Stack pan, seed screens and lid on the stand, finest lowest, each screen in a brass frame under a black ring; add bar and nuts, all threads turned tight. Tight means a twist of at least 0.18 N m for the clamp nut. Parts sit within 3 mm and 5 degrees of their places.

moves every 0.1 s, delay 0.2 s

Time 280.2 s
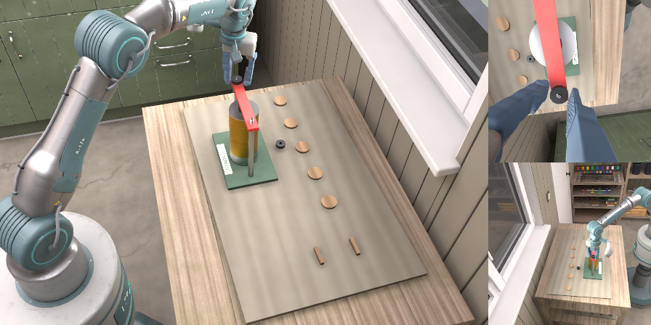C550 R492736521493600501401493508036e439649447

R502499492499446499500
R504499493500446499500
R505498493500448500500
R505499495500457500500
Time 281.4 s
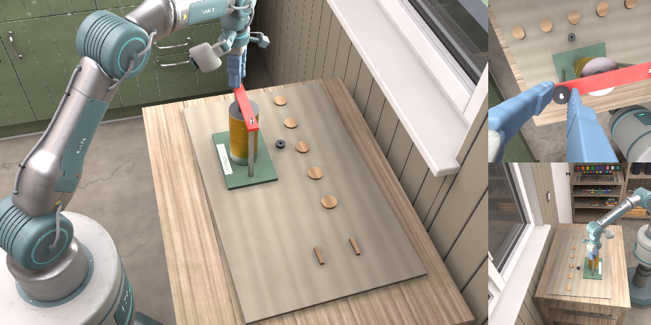C550 R495736517498600494467493406027e440649447

R494498502500548500500
R495498503500553501500
R495498504500554501500
R496498504500554501500
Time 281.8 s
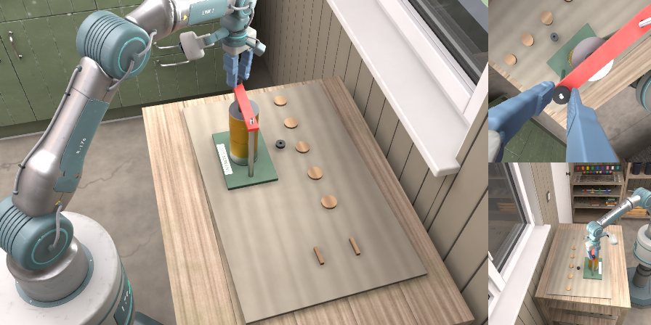C550 R494736518495600495423493436027e440650447

R497498505501554501500
R499498505501555501500
R500498504501555501500
R501498504501554501500
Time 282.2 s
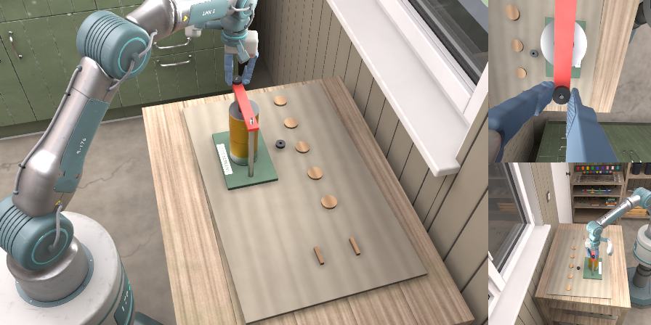C550 R493736521493600500401493509027e440649447

R502498503501554501500
R503498502500555501500
R504498502500555500500
R504498500500554500500
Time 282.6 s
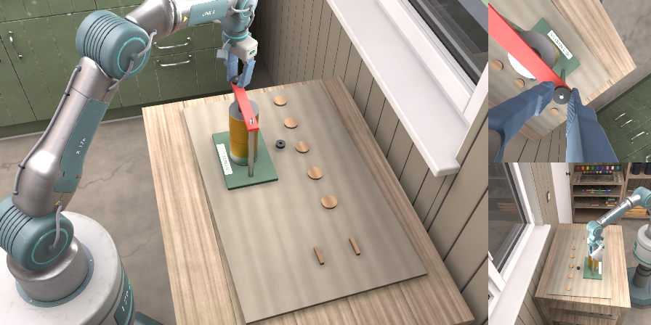C550 R495736523496600505444493583027e440649446

R504498499501554500500
R504498498500554500500
R504498497500555500500
R504498496500555500500
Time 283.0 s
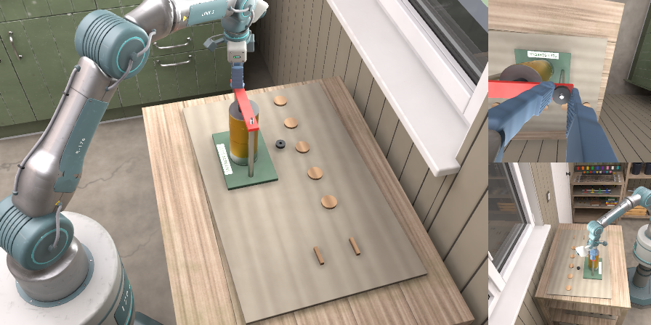C550 R498737524501600507518493598027e439648446

R503498495500552500500
R498498499500489500500
R496499500
hold
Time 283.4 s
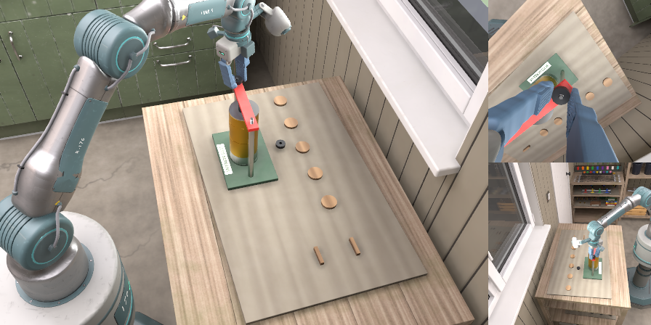C550 R499736523504600505562494578028e439648446

hold
hold
R499499498500504500500
R500499498500507500500
R500499498500506500500
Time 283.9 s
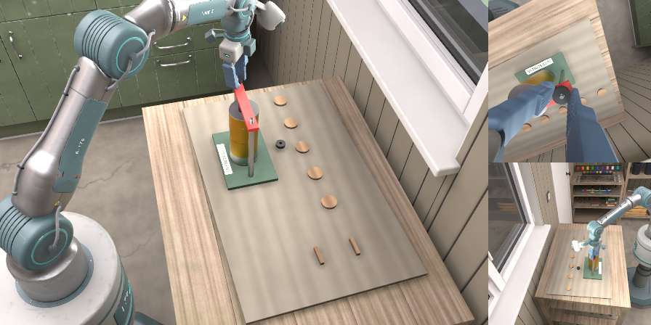C550 R499736524503600506546493588027e439648446

hold
hold
R499499499500501499513
hold
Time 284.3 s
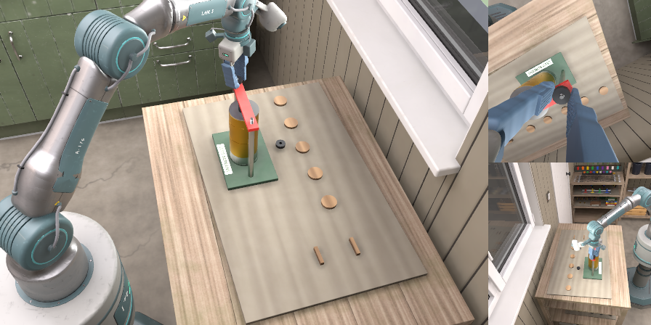C550 R499736523503600506552494585027e439649446

hold
R499499499501501500500
hold
R499497499
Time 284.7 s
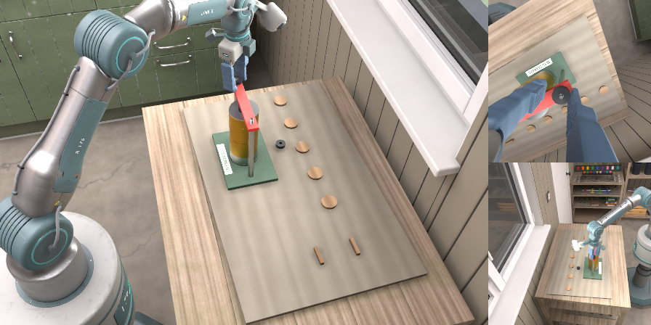C550 R499737524504600505552494585040e439649447

R500494500
R500486500
R500478500
R503473500
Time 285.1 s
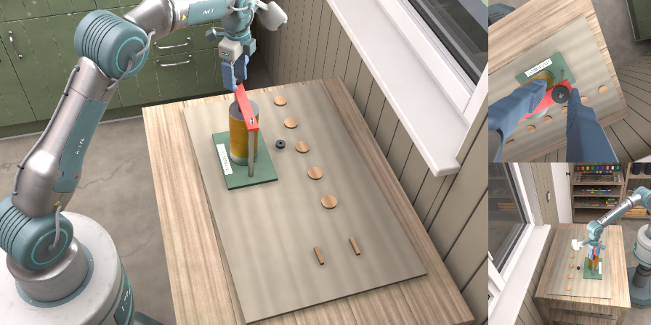C550 R499735524503600506552493585040e439648446

R508476499500501500500
R517487499500502500500
R526499500500503500500
R534514500500504500500
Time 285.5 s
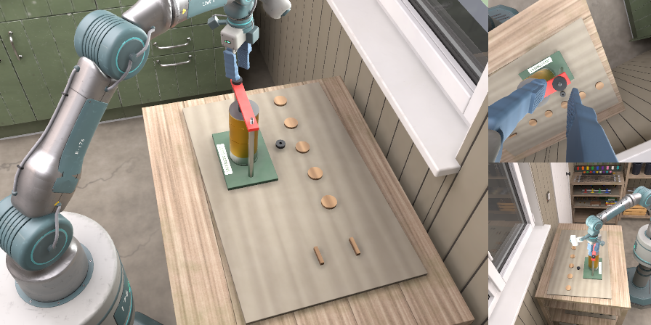C550 R503726524504600506554493584040e441649446

R539525500500506500500
R536536498500508500500
R531543497500510499500
R523547493500510499500
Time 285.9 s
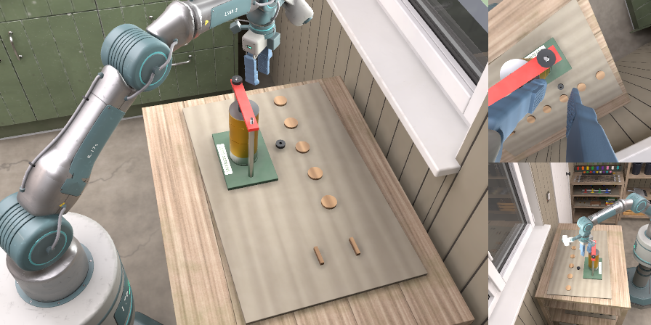C550 R518736524503600505561494579040e451662451

R518549489500510499500
R515550486501510500500
R514551486501511500500
R513551486500510499500
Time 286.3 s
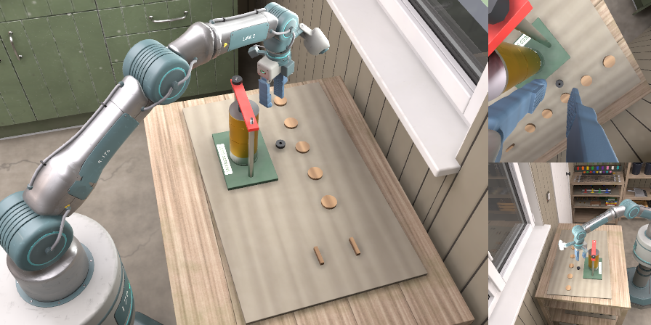C550 R526754521504600504570494571040e457670452

R511551487500509499500
R508546490500507499500
R506539492500505500500
R503528495500503500500
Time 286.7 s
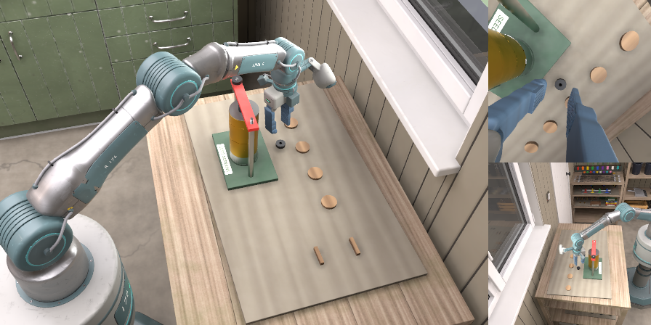C550 R532776516505600504580494560040e462677452

R500519497
R499508499
hold
hold
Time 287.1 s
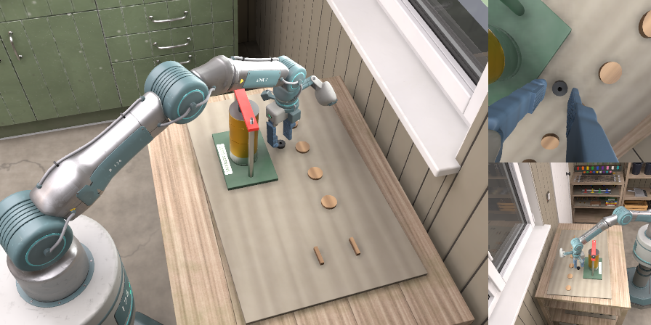C550 R533788515505600503582494557040e465685453

hold
hold
R498506499
R497513499500499500500
R498515499
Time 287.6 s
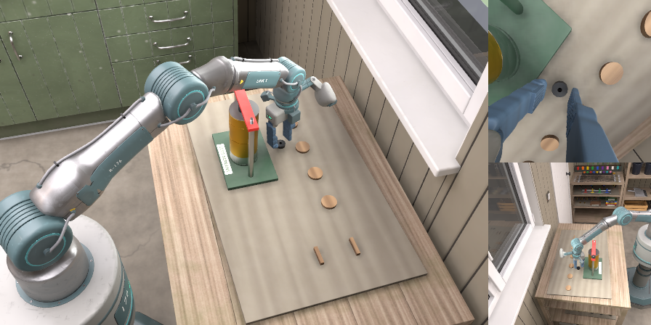C550 R533788515505600504582494557040e465685453

R499509499500499499476
R498504499
R497501498501500500500
hold
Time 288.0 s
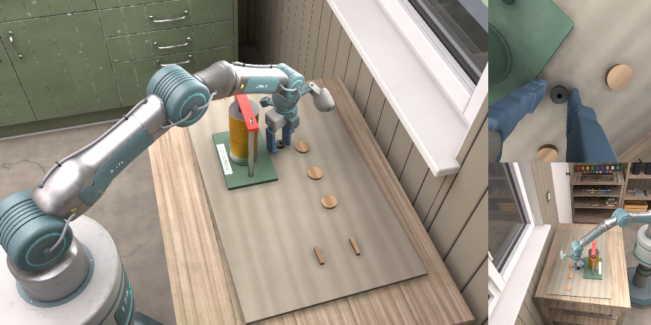C550 R533794515505600503581494558040e466688454

R498499497
hold
hold
hold
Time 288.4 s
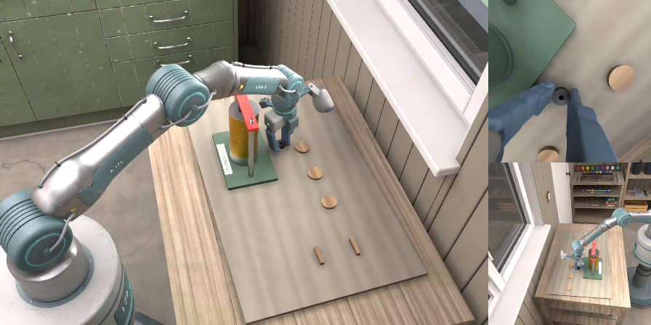C550 R532794514505600504581494558027e465687454

R499490499500498500500
R501480498500495500500
R505469498500485500500
R509464497500475500500
R511465497500468499500
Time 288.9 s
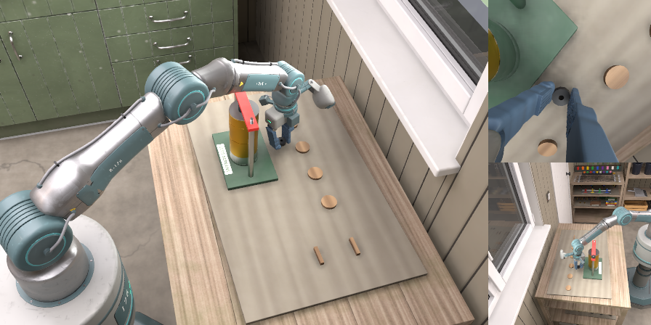C550 R533789514505600504578494563027e465685453

R510469496500465499500
R507472495500465500500
R505474494500465500500
R501476492500464500500
